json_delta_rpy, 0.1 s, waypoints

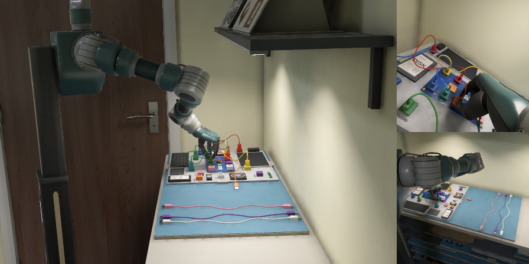R 504 -71 61, 9 10 -99, 95 -31 6, 3, tips 15 34 123, 16 58 125, 7 45 62, -10 43 56, -22 41 51. Camera -222 -1780 593, 36 91 -23, 93 -37 -3

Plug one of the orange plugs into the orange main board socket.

{"arm": {"position": {"x": -0.1, "y": 0.2, "z": 3.3}, "rotation": {"roll": -0.6, "pitch": -0.6, "yaw": 0.3}, "grip": 0.00, "thumb": {"thumb_x": 0.8, "thumb_y": 6.5, "thumb_z": -1.2}, "index": {"index_x": 1.2, "index_y": -6.0, "index_z": -1.7}, "middle": {"middle_x": -0.1, "middle_y": -0.9, "middle_z": 0.9}, "ring": {"ring_x": -0.3, "ring_y": 0.4, "ring_z": 0.1}, "little": {"little_x": 0.2, "little_y": 0.5, "little_z": -0.4}}}
